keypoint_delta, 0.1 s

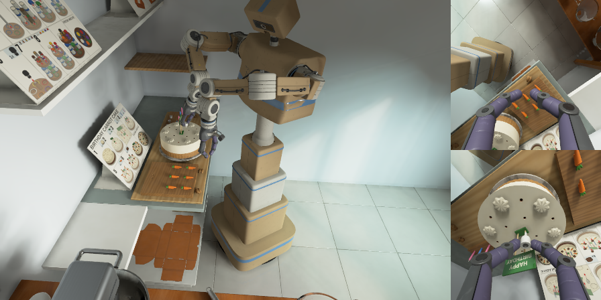R -192 842 1291, -28 94 20, -57 1 -82, 13, tips 0 -16 146, 0 14 147. L -52 773 945, 0 100 0, -66 0 -75, 12, tips 0 15 146, 0 -14 147. Base. Camera 1893, 2 62 78, 100 -3 0

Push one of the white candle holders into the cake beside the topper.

R499543503491501486507501508t500503499i500496499 L499500501504499503498499496i500500500
